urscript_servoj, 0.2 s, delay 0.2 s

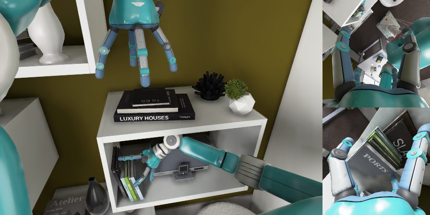R joints 67 5 -43 54 81 -59 48, 549 134 120, 8 76 -65, 99 -10 1, 119, tips 0 -67 123, 95 0 110, 0 66 123, -92 0 112. L joints 158 41 -114 58 -24 115 -44, 334 118 600, 0 0 -100, 0 -100 0, 126, tips 0 73 123, 73 0 123, 0 -73 123, -73 0 123. Torso joints 615. Camera -15 166 689, 87 -23 -44, -27 -96 -2
servoj([1.1619, 0.0934, -0.7516, 0.9502, 1.4054, -1.0268, 0.8297]) # right
rq_move(14) # right
set_thumb([0.000, -0.067, 0.123]) # right
set_index([0.095, 0.000, 0.110]) # right
set_middle([0.000, 0.066, 0.123]) # right
set_ring([-0.092, 0.000, 0.112]) # right
servoj([2.7508, 0.7195, -1.9926, 1.0198, -0.4208, 2.0120, -0.7642]) # left
rq_move(0) # left
set_thumb([0.000, 0.073, 0.123]) # left
set_index([0.073, 0.000, 0.123]) # left
set_middle([0.000, -0.073, 0.123]) # left
set_ring([-0.073, 0.000, 0.123]) # left
set_torso([0.615])

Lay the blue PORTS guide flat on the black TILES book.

servoj([1.1634, 0.0931, -0.7505, 0.9494, 1.4054, -1.0280, 0.8301]) # right
rq_move(22) # right
set_thumb([0.000, -0.062, 0.123]) # right
set_index([0.097, 0.000, 0.108]) # right
set_middle([0.000, 0.062, 0.123]) # right
set_ring([-0.096, 0.000, 0.109]) # right
